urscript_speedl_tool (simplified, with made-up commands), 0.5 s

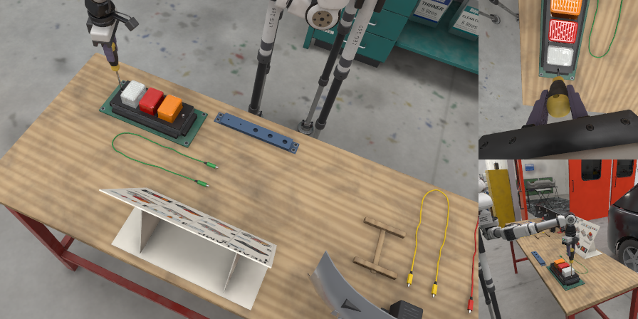R -301 880 871, 0 100 0, -6 0 -100, 31. Base. Camera 1106, 7 86 51, 100 -8 0

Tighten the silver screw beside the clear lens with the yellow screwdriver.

speedl(in_tool([0.001, 0.000, 0.000, 0.02, 0.01, 1.96]), a=5)
rq_move(205)
set_base([0.000, 0.000, 0.000])
